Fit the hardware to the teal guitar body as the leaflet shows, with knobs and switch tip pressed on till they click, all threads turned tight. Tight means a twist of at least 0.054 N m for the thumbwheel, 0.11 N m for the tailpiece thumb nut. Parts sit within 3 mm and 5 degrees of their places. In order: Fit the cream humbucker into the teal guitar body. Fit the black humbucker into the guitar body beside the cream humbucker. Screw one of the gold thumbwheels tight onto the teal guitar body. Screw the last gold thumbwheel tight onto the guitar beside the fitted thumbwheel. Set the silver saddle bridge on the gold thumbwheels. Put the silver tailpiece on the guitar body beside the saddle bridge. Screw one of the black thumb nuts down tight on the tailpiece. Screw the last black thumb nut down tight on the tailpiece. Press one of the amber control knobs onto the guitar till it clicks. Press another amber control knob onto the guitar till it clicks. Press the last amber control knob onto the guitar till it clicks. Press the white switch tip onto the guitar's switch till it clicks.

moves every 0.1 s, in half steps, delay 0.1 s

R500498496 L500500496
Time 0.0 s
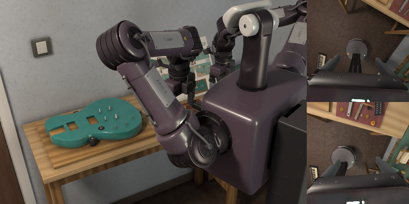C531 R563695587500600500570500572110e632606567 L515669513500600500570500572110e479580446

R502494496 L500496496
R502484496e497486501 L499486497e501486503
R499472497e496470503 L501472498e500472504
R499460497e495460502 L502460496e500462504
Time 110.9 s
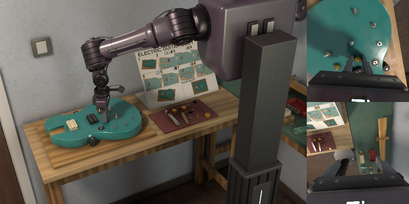C531 R622658667500600500593500537110e677569620 L436740609500600500518500402026e447630547

L501498499500388500500
L501498499500386500500e503508500
L501500499500386500500
L501498499500386500500
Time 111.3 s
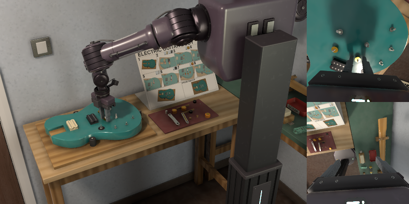C531 R622658667500600500593500537110e677569620 L436740609500600500587500450026e447633545

L501498496500388500500
L501498499500388500500
L501498499500398500474
L501500499500438500500
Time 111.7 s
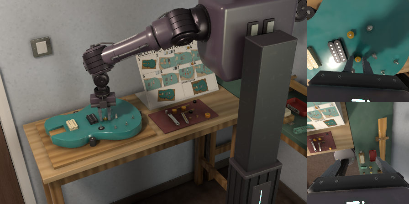C531 R622658667500600500593500537110e677569620 L436740609500600500597500523026e448635544

hold
hold
hold
hold
hold
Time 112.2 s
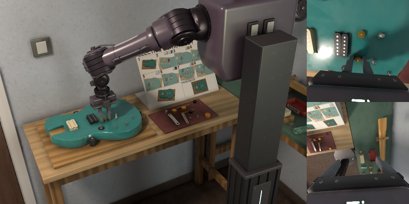C531 R622658667500600500593500537110e677569620 L436740609500600500588500548026e449636544

hold
hold
hold
L501498499500510500500
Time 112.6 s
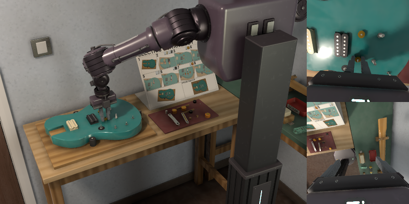C531 R622658667500600500593500537110e677569620 L436740609500600500588500548017e449636544

L501498499500552500500
L501498499500594500500
L501498499500610500500e494484511
L501498499500612500500
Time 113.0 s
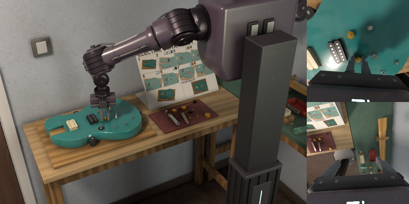C531 R622658667500600500593500537110e677569620 L436740609500600500600500502017e448635545

L501498499500614500500
L503498497501614501500
L503498497501614501500
L503498497500614500500
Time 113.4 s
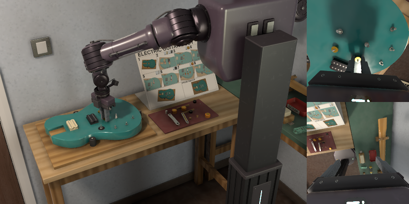C531 R622658667500600500593500537110e677570620 L436740609500600500566501425017e447632546

L503498497500612500500
L503498497500612500500
L503498497500614500500e497486514
L503498497500614500500
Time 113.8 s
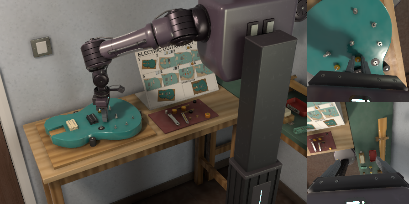C531 R622658667500600500593500537110e677569620 L436740609500600500475500403017e446629548

L503498497500612500500
L503498497500614500500
L503498497500614500500
L503498497500614500500
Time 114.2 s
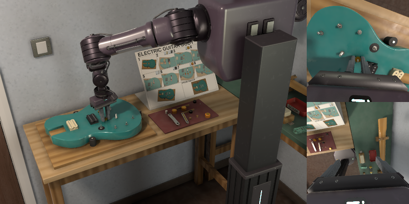C531 R622658667500600500593500537110e677569620 L436740609500600500410500456017e446626549

L503498497500614500500
L503498497500612500500
L503498497500612500500e498484516
L503498497500614500500
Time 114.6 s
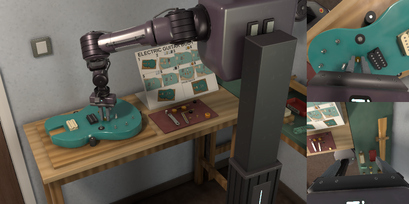C531 R622658667500600500593500537110e677569620 L436740609500600500408500540017e445623551

L503498497500614500500
L503498497500602500500
L503498497500560500500
L503498497500520500500
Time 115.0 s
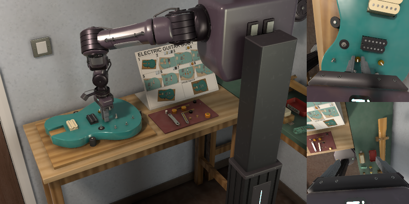C531 R622658667500600500593500537110e677570620 L436740609500600500453500588017e445622552

hold
hold
L503498497500498500510
L503498497500498500509
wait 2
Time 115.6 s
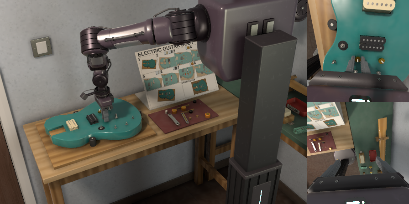C531 R622658667500600500593500537110e677570620 L436740609500600500456500590020e445621553

hold
L500498500
L500498500500490500500
L501498499500448500500
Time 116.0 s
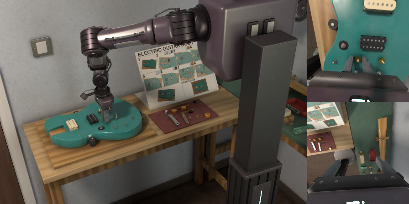C531 R622658667500600500593500537110e677569620 L436740609500600500455500589026e445621553

L501498499500406500500
L500498497500390500500
L500498497500386500500
L500498497501386501500
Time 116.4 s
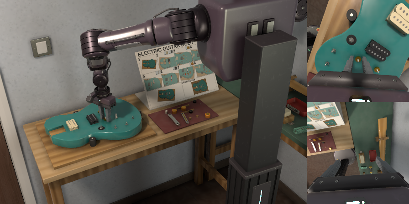C531 R622658667500600500593500537110e677569620 L436740609500600500408500540026e445624551

L501498499501388501500
L501500499500388500500e503508500
L501500499500386500500
L501498501500386500500
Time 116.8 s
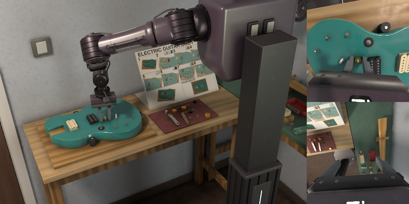C531 R622658667500600500593500537110e677569620 L436740609500600500410500456026e446626549

L501498499500388500500
L501498499500388500500
L501498499500386500500
L501498499500386500500
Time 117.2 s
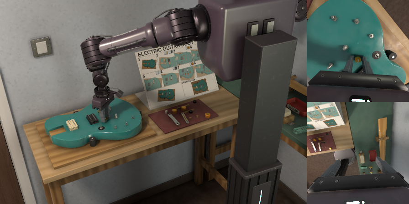C531 R622658667500600500593500537110e677569620 L436740609500600500475500403026e446629547

L501498499500388500500
L501498496500388500500e503508500
L500500497500386500500
L501498499501386501500
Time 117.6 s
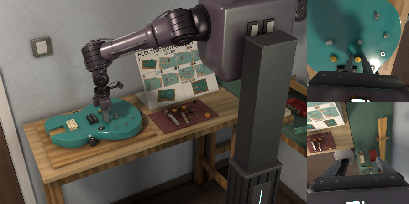C531 R622658667500600500593500537110e677569620 L436740609500600500558500418026e447631546

L503498497500388500500
L501498499500386500500
L501500499500386500500
L501498499500388500500
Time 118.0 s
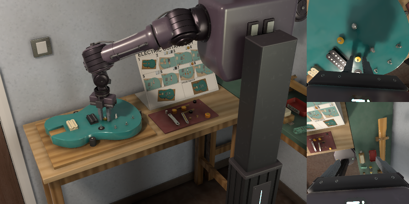C531 R622658667500600500593500537110e677569620 L436740609500600500600500491026e448635545

L501498499501398499474
L501498499501440499500e501504504
L501498499500480500500
hold
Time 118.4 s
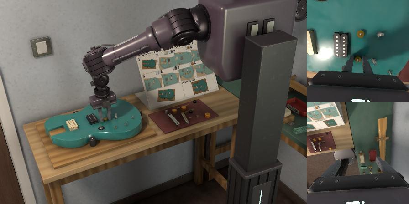C531 R622658667500600500593500537110e677569620 L436740609500600500588500548026e449636544

hold
hold
L503500497500512500500
L503500497500554500500
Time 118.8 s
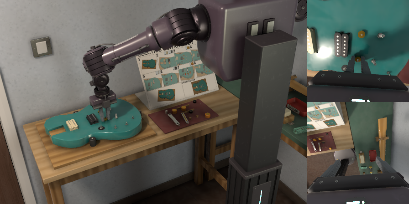C531 R622658667500600500593500537110e677569620 L436740609500600500588500548017e449635544

L503500497500594500500
L503500497500610500500
L503500497500612500500
L503500497500614500500
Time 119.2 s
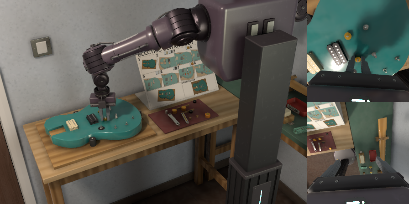C531 R622658667500600500593500537110e677569620 L436740609500600500598500480017e448633545

L503500497500614500500
L503500497500614500500
L503500497500612500500e496486513
L503500497500612500500
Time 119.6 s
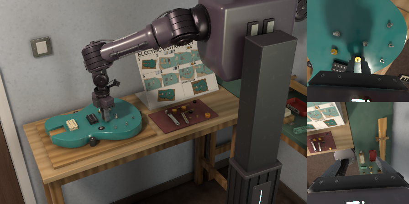C531 R622658667500600500593500537110e677569620 L436740609500600500548500412017e447631546

L503500497500614500500
L503500497500614500500
L503500497500614500500
L503500497501614501500
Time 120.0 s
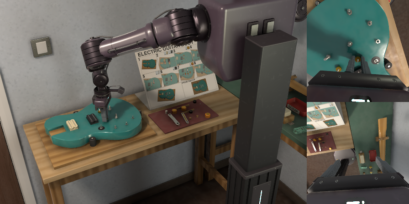C531 R622658667500600500593500537110e677569620 L436740609500600500465500406017e446628548

L503500497501612501500
L503500497500612500500e498488516
L503500497499614499500
L503500497500614500500
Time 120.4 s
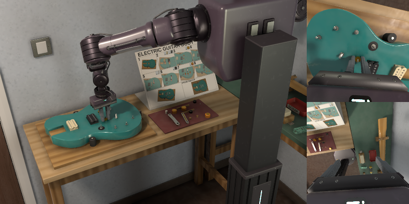C531 R622658667500600500593500537110e677569620 L436740609500600500406500466017e445625550

L503500497500612500500
L503500497500612500500
L503500497500614500500
L503500497500614500500
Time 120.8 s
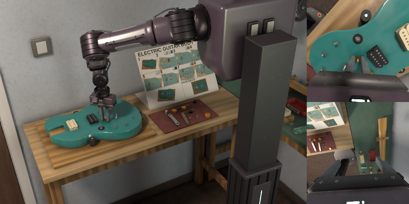C531 R622658667500600500593500537110e677569620 L436740609500600501408500540017e445624550

L503500497499602501500e500486520
L503500497499560501500
L503500497500520500500
hold
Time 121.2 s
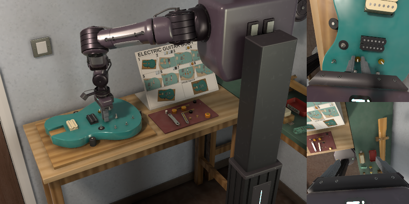C531 R622658667500600500593500537110e677569620 L436740609500600500455500589017e445621553

hold
L501498499500500500500
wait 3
L501498499500500500510
L501498499500500500509
hold
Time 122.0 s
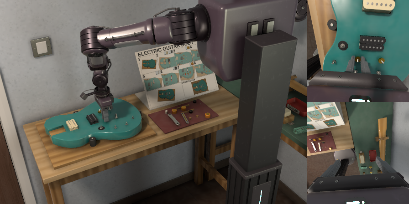C531 R622658667500600500593500537110e677569620 L436740609500600500457500590017e445621553

hold
hold
hold
L501498499500494500500
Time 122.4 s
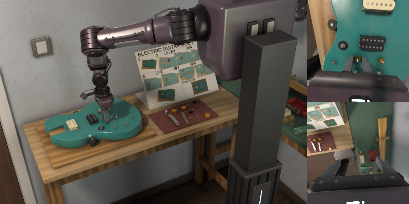C531 R622658667500600500593500537110e677569620 L436740609500600500457500590026e445621553

L501500499500456500500
L501500499500412500500
L501500496500390500500
L500498497500386500500
